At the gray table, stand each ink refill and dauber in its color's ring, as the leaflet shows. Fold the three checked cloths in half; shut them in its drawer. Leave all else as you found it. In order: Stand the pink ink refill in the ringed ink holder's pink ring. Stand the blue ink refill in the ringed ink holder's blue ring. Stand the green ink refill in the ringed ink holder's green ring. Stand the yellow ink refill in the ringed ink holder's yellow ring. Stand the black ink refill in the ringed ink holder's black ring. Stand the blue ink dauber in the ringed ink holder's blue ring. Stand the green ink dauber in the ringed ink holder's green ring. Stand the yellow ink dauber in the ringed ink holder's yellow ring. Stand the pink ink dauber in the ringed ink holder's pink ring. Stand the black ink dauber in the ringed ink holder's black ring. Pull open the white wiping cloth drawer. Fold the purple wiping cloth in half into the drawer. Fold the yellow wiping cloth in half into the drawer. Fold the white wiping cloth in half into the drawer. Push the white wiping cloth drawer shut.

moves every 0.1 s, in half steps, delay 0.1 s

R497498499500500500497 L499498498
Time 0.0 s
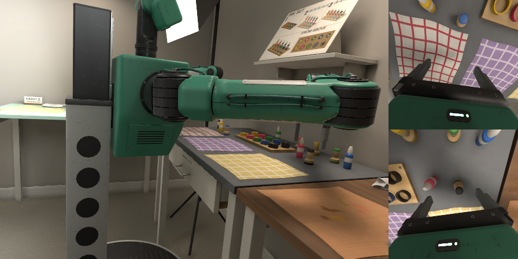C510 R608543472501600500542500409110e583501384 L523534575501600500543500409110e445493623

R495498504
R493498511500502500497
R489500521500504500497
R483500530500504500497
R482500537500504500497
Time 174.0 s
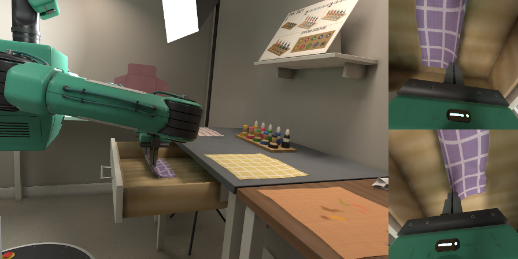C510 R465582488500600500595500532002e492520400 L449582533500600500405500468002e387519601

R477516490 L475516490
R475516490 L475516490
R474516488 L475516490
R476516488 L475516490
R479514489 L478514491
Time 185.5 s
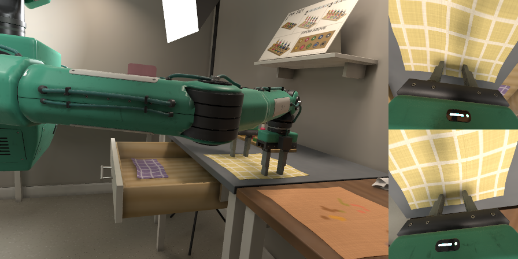C510 R564559428500600500593500535046e507509355 L547559476500600500407500464046e458508505

L498504501500500500490
hold
R497506499501500502495 L498506501499500498504
hold
hold
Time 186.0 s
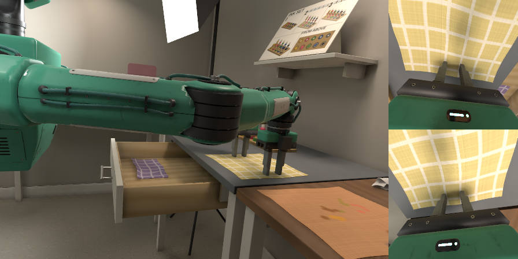C510 R564559429500600500594500535034e507509356 L546559476501600500407501464034e458508505

L496504501
R497506499500500500494 L496504501500500500494
hold
hold
L498506501
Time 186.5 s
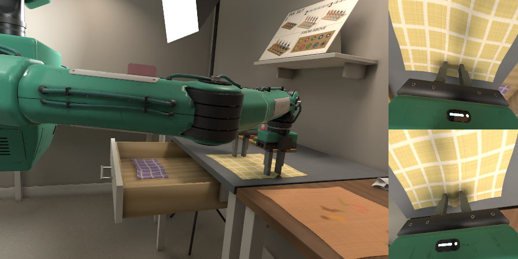C510 R564559429501600500593499535028e507509355 L546559476501600500407501464029e458508506

R498504501498500501495 L498506501500500500495
hold
R498506501
hold
R497506499501500502495 L501504502500500500495
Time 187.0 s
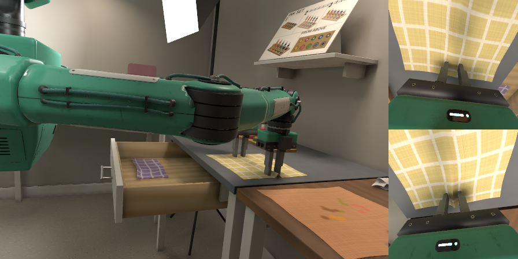C510 R564559429500600500594500535024e507509356 L546559476500600500407500464024e458508506

hold
R497506499500500500500 L498506501
hold
R496506500500500500494 L498504501500500500495
hold
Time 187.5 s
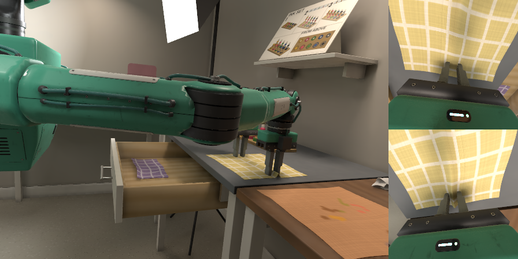C510 R564559429500600500594500535019e507509356 L546559476500600500407500464019e458508505

L498506501
hold
R498506501499500503496 L498504501500500500495
hold
R498506501500500500500 L498506501
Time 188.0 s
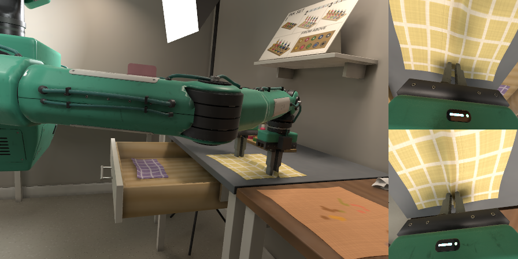C510 R564559429500600500594500535010e507509356 L546559476500600500407500464010e458508505

hold
R497506499500500500497 L498506501499500498497
hold
L498504501500500500504
hold
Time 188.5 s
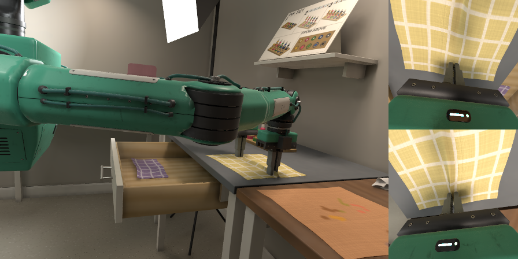C510 R564559429500600500594500535005e507509356 L546559476501600500407501464005e458508506

R498506501500500500495 L498506501500500500495
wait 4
L498504501
hold
L498506501
hold
hold
L498496501
L498492501500500500526
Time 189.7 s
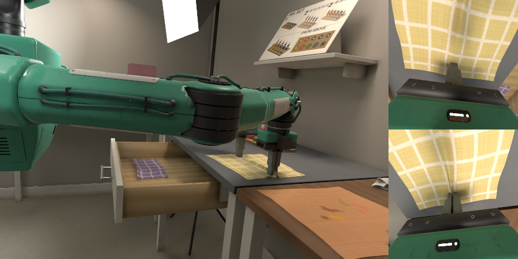C510 R564559429500600500594500535002e507509356 L546559476501600500407501464000e458508506

L498488501
L498488501500500500540
L498492501500500500527
L498496501
hold
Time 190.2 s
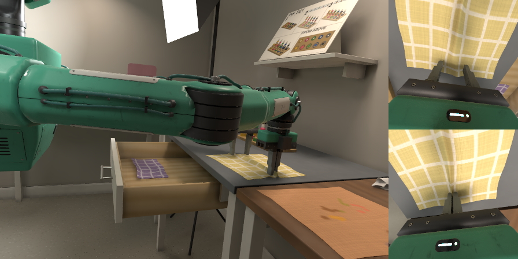C510 R564559429500600500594500535002e507509356 L546557476500600500407500464052e458507505

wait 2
L498502501
L498504501
L499504503
L501504502
L500504500500502500500
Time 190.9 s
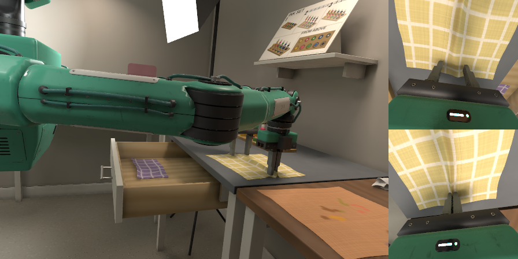C510 R564559429500600500594500535002e507509356 L547558476500600500407500464052e458507505

L498504501
L498502501
hold
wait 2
L498500501
L498504501
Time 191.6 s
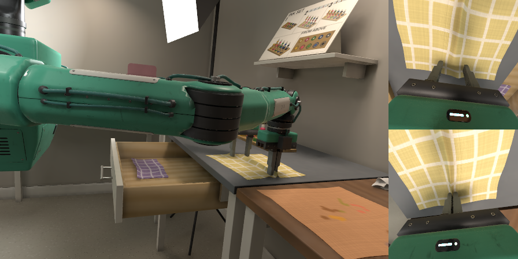C510 R564559429500600500594500535002e507509356 L547559476500600500406500465052e459508505

L498508501
L497508499
L497510499
hold
L498508501
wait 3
L497508499500500500494
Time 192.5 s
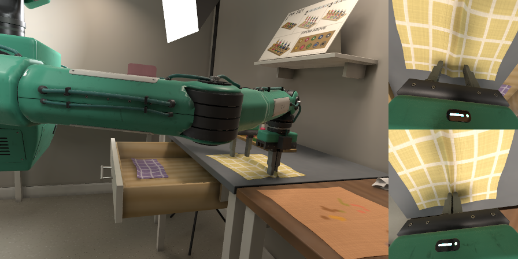C510 R564559429500600500594500535002e507509356 L547559476500600500406500465052e459508505

hold
L498508501
hold
L498508501500500500496
hold
hold
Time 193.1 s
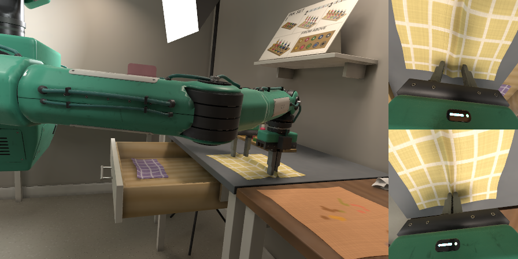C510 R564559429500600500594500535002e507509356 L547559476500600500406500465044e459508504

R498500501 L498500501
hold
L498500501
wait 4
L498502501
L498504501
hold
hold
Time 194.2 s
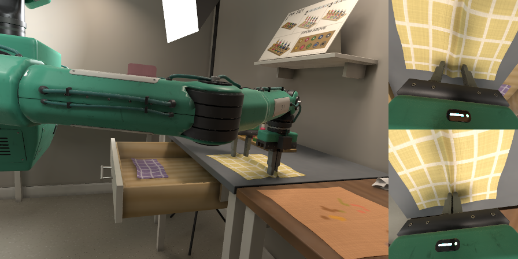C510 R564559429500600500594500535002e507509356 L547559476500600500406500465043e459508505

L498506501500500500495
hold
L498504501
hold
L498504501500500500493
hold
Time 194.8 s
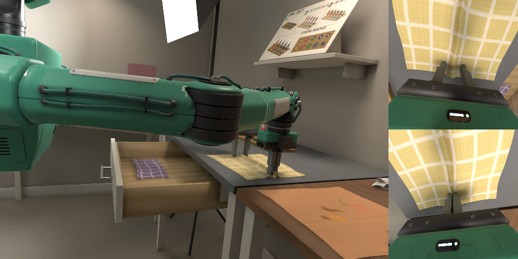C510 R564559429500600500594500535002e507509356 L547559476500600500406500465032e459508504

L496504500500500500496
hold
L498506501500500500493
hold
L498504501500500500496
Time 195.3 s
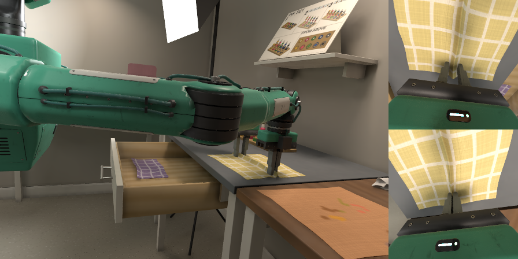C510 R564559429500600500594500535002e507509356 L547559476500600501406500465022e459508504

hold
L496504500500500500493
hold
L498506501500500500497
hold
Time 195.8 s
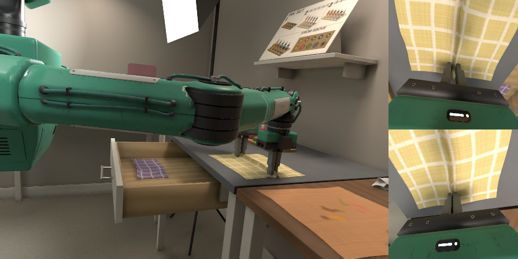C510 R564559429500600500594500535002e507509356 L547559476500600501406500465009e459508504

L498504501500500500497
hold
L498504501498500501506
hold
L496506500500500500495
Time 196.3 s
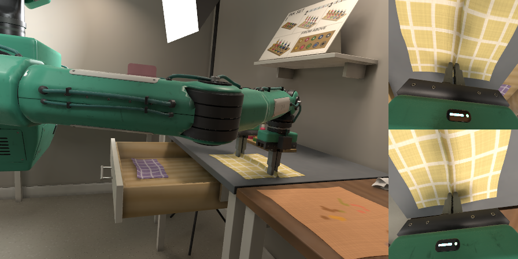C510 R564559429500600500594500535002e507509356 L547559476500600500406500465007e459508504

hold
L498504501
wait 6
L498506501
hold
hold
R498492501 L497498499
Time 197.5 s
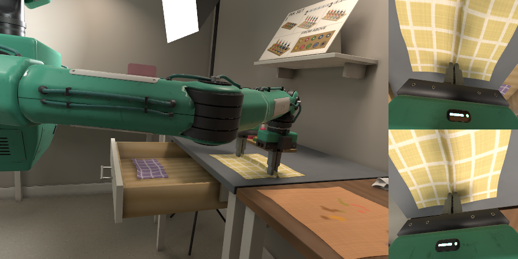C510 R564559429500600500594500535002e507509356 L547559476500600500406500465002e459508504

R499482503 L497488499
R499472503 L497476499
R496462501 L497464499
R496458500 L497458499
R496456501 L497456499
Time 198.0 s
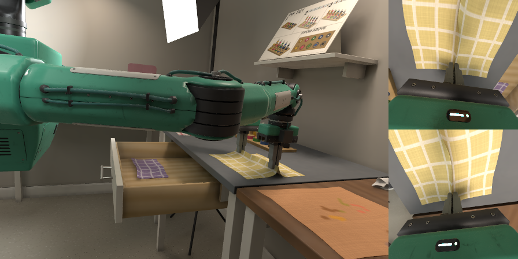C510 R564553429500600500594500535002e507507356 L547554476500600500406500465002e459506504

R498458501 L497458499
R498458501 L496458500
R496458500 L494458500
R493458498 L494458500
R492458497 L493458498
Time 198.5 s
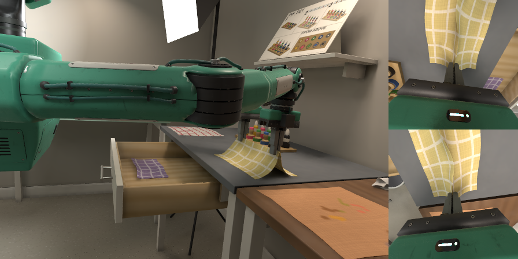C510 R564543429500600500594500535002e507502357 L547543476500600500406500465002e459501503

R492458497e498476505 L490458497
R488460496 L486462497e499478498
R483460496 L484462497
R483464496 L483464496
R485472495 L483470496
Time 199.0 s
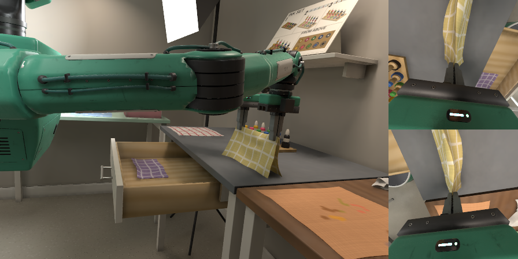C510 R561532428500600500594500535002e506496355 L544533475500600500406500465002e458495504

R488478496 L488478496
R491484499 L491486499
hold
hold
R497498499 L496498500
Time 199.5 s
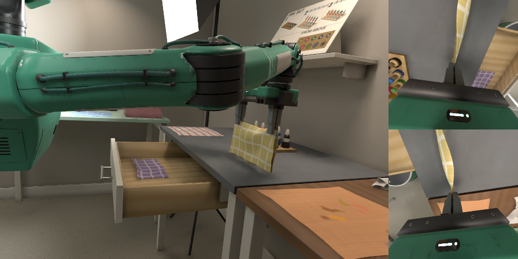C510 R560528427500600500594500535002e506494354 L543529474500600500406500465002e457493505

L496498500
hold
hold
hold
hold
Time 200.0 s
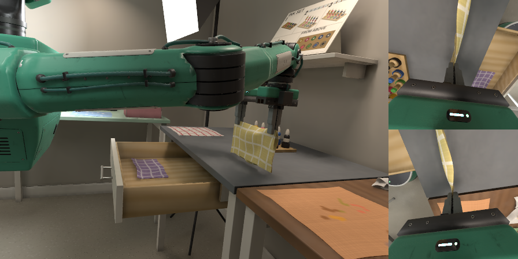C510 R560528427500600500594500535002e506494354 L542529474500600500406500465002e457493506

R486498503 L486498503
R472498506 L474498505
R458498507 L459498509
R448496509 L449498511
R442496511 L443498513
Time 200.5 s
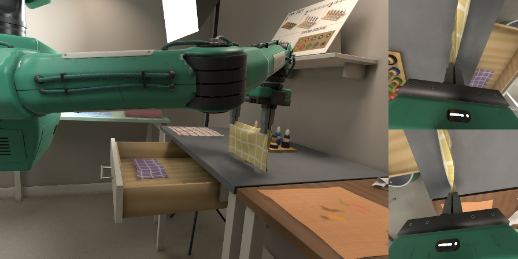C510 R554528428500600500594500535002e506495352 L536529475500600501406500465002e455494512

R440496512 L441498514e472504551
R440498512e500498496 L438498513
R438498513 L438496513
R438496513 L438496513e471498543
R440498510500502500500e499492496 L441498514501502502500e467484542
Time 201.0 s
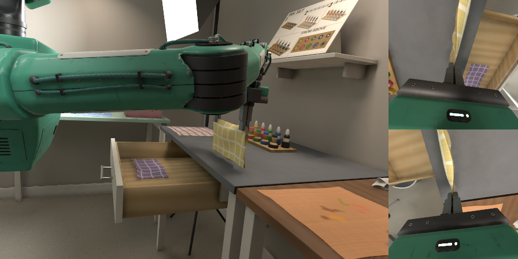C510 R540528432501600500594499535002e506495348 L523529478501600500406501465002e447495527

R440498510e496478495 L441498514e468484540
R440496510e498482501 L440498512
R440498512e500494504 L438498513498500501500
R440498512 L440498512
R438498513 L440498512
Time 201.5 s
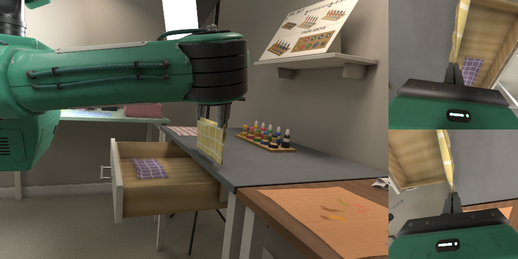C510 R522528435501600500594499534002e506492346 L505529482501600500406501466002e437493539

R440500510 L440498512
R443508509 L443506513
R450518508 L450520510
R466536506 L468536506
R484550502 L484550502
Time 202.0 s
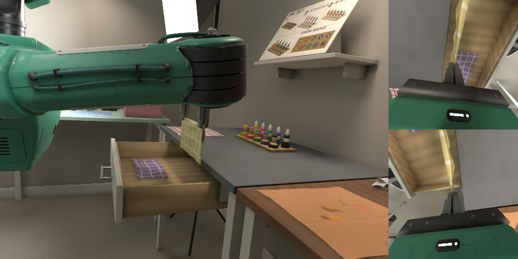C510 R508531438501600500594499534002e506493347 L491532485500600500406501466002e428496548

R493558498e504526499 L491556499e492524507
R495558498 L495558498500502500500
R495556498500502500500 L495556498
R496556500 L496558500
R496558500500500500500 L496556500
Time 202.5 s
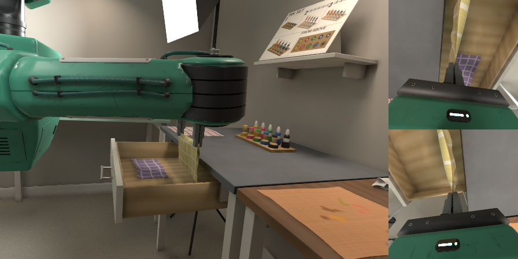C510 R506547439500600500594500534002e507500347 L490547485500600500406500467002e426503550

R496558500 L496556500
R495550498 L495550498
R495542498 L496544500
R497532499 L497532499
R497520499e500506500 L497520499
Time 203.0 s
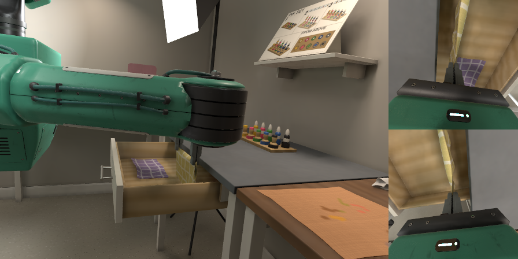C510 R506561438500600500594500534002e507508346 L489561486500600500406500467002e425510551

R499508498 L497508499
R499500498
hold
hold
hold
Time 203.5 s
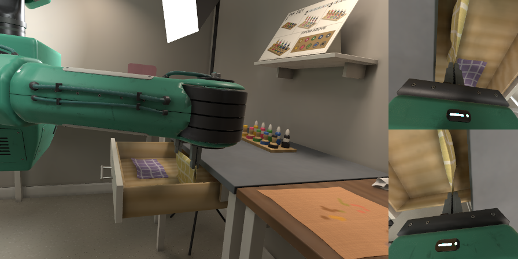C510 R506563439500600500594500534002e507509346 L489563485500600500406500467002e425512551

hold
hold
R499498498 L499498498
hold
L499498498
hold
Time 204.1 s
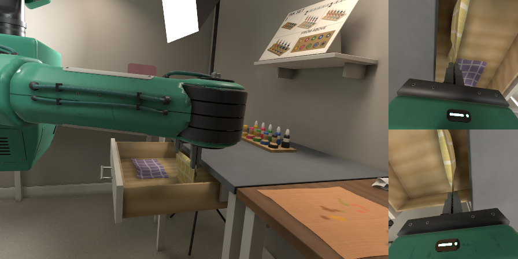C510 R506563438500600500594500534002e507509346 L489563485500600500406500467002e425512551

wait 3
R494504496 L495500498
R489510493 L490504495
R485514493 L483510494
R480516493 L478514491e495500504
R477518490 L477518490e493506505
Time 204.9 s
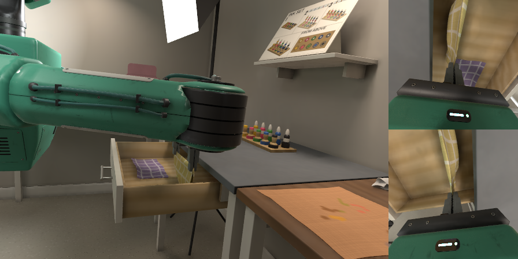C510 R504565437500600500594500534002e507510345 L487565484500600500406500467002e424513551

R475518490 L477518490e496510501
R475518490 L475518490
R475520490 L474518493
R475518490 L475518490
R475518490 L475518490
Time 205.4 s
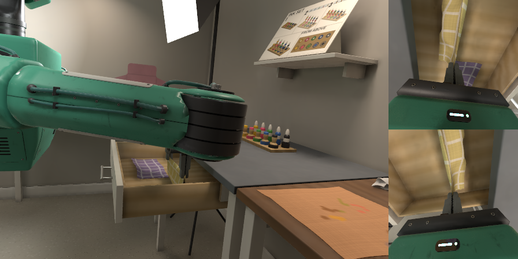C510 R497570435500600500594500534002e506513343 L481570482500600501406500467002e422514553

R475518490 L475518490
R475518490 L475518490
R475518490 L475518490
R475518490 L475518490
R475518490 L473518491
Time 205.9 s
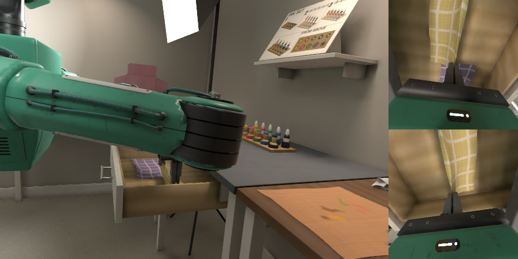C510 R491576433500600500594500534002e506516342 L474576480500600501406500467002e420517554

R477518490 L476518492
R475518490 L475518490
R475518490 L475518490
R475518490 L475518490
R475518490 L475518490
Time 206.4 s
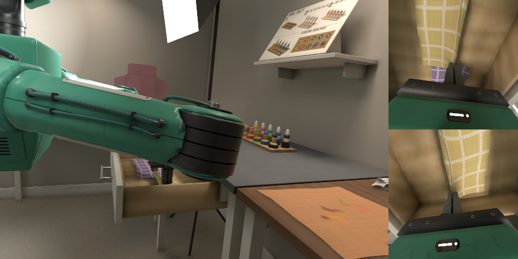C510 R484581431500600500594500534002e505519341 L468581477500600501406500467002e418521554

R477518490 L473518491
R475518490e499506498 L474518493
R475518490 L476518492
R475518490 L475518490
R477516490 L478516491
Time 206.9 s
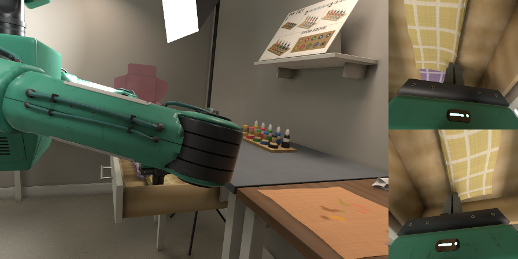C510 R478586428500600500594500534002e505522341 L462586475500600501406500467002e417524555

R482512492 L480512493
R485510495 L485508495
R490506495 L488506496
R494502496
hold
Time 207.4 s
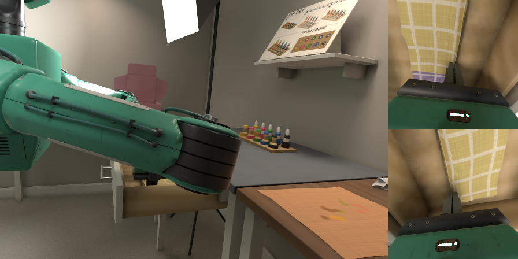C510 R474589427500600500594500534002e505524341 L458589474500600501406501467002e416526555

hold
hold
R500496500 L498496501
R497494499500500500514 L497494499500500500514
R495494498 L495494498
R492494497500500500521 L492494497500500500517
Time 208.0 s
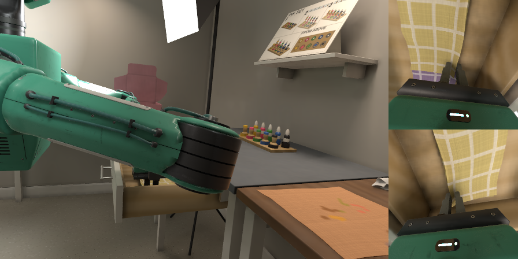C510 R474589427500600500594500534016e505524340 L457589474500600501406500467016e416526555

R490494495 L490494495e501494502
R488496496500500500514 L488496496500500500514e501492502
R488494496 L490494495
R490492497 L492490497
R492484497 L492484497
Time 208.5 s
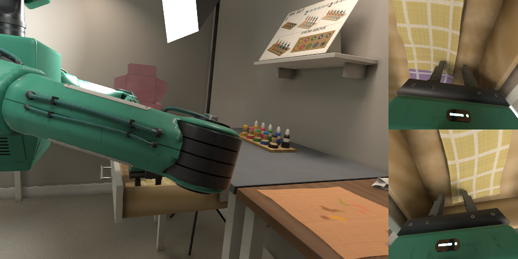C510 R472588426500600500594500534046e505524340 L455588473500600500406500467046e416525555

R492476495 L490478497
R492464495 L492464497
R495452498 L495452498
R498434501 L500434500
R503420501 L504420500
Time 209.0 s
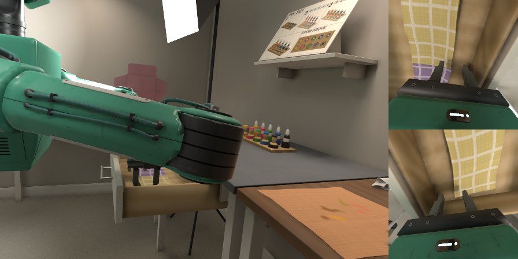C510 R470579425500600500594500534046e505520340 L454579472500600500406500467046e416521556

R510412505e504446505 L510412503
R517410504e502444506 L515410505
R520414507e503448501 L520414507e506450500
R522420507 L522422507
R520436507 L521436505
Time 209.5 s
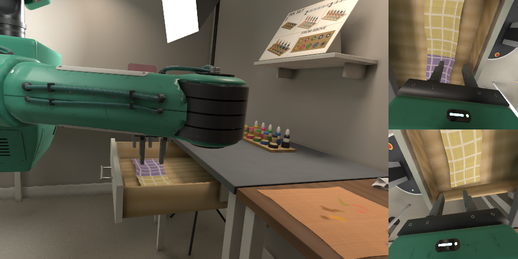C510 R474556427500600500594500534046e506507341 L458555474501600500406501467046e417509556

R515456505 L515456505
R508478503 L508476503
R502492499 L503492501
R499498498
hold
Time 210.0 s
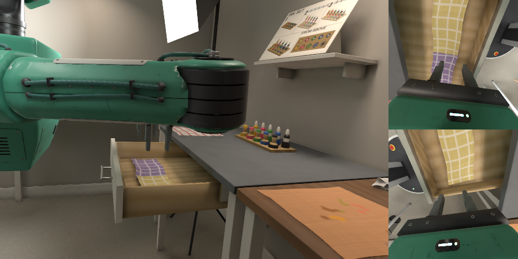C510 R477548428500600500594500534046e506502341 L460548475500600500406500467046e418504556

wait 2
B500502500
B500509500
B500518500
B500528500
B500538500
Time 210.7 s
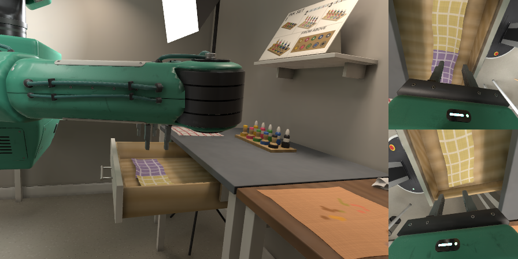C510 R476548431500600501594500534046e505502344 L459548478500600501406500467046e417504559

B500546500
B500553500
B500559500
B500564500
B500567501
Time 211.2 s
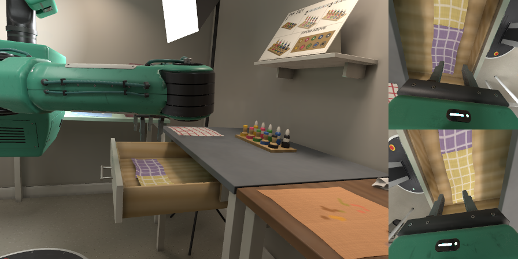C510 R466548458500600500594500534046e496502368 L449548505500600500406500467046e408504583

B500569501
B500570500
B500569500
B500566500
B500562500
